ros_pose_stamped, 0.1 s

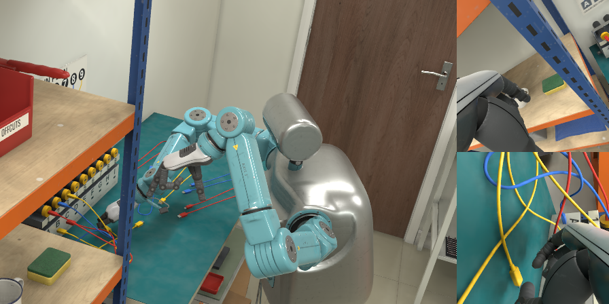R 645 -152 802, 40 -40 -83, 71 71 0, 13, tips 17 27 106, 18 67 108, 7 43 74. L 475 299 1210, 0 0 -100, -100 0 0, 72, tips 15 12 123, 16 -105 124, 6 -44 74. Base. Camera 565 1471 1938, -14 -88 -46, -99 9 14
right_pose: {position: {x: 0.6454, y: -0.1524, z: 0.8021}, orientation: {x: 0.367, y: 0.883, z: -0.112, w: 0.271}}
right_gripper: {position: 0.0130}
right_thumb: {thumb_x: 0.0171, thumb_y: 0.0269, thumb_z: 0.1063}
right_index: {index_x: 0.0175, index_y: 0.0666, index_z: 0.1078}
right_middle: {middle_x: 0.0066, middle_y: 0.0434, middle_z: 0.0736}
left_pose: {position: {x: 0.4751, y: 0.2992, z: 1.2101}, orientation: {x: -0.707, y: 0.707, z: -0.001, w: 0.000}}
left_gripper: {position: 0.0719}
left_thumb: {thumb_x: 0.0152, thumb_y: 0.0123, thumb_z: 0.1230}
left_index: {index_x: 0.0155, index_y: -0.1054, index_z: 0.1238}
left_middle: {middle_x: 0.0061, middle_y: -0.0438, middle_z: 0.0743}
base: {forward: 0.0000, left: 0.0000, turn_left: 0.000}

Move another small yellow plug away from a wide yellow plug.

right_pose: {position: {x: 0.6452, y: -0.1524, z: 0.7884}, orientation: {x: 0.377, y: 0.879, z: -0.117, w: 0.268}}
right_thumb: {thumb_x: 0.0170, thumb_y: 0.0267, thumb_z: 0.1063}
right_index: {index_x: 0.0176, index_y: 0.0666, index_z: 0.1078}
right_middle: {middle_x: 0.0066, middle_y: 0.0436, middle_z: 0.0735}
left_gripper: {position: 0.0720}
left_thumb: {thumb_x: 0.0152, thumb_y: 0.0120, thumb_z: 0.1231}
left_index: {index_x: 0.0159, index_y: -0.1057, index_z: 0.1242}
left_middle: {middle_x: 0.0061, middle_y: -0.0438, middle_z: 0.0742}
base: {forward: 0.0001, left: 0.0002, turn_left: 0.000}
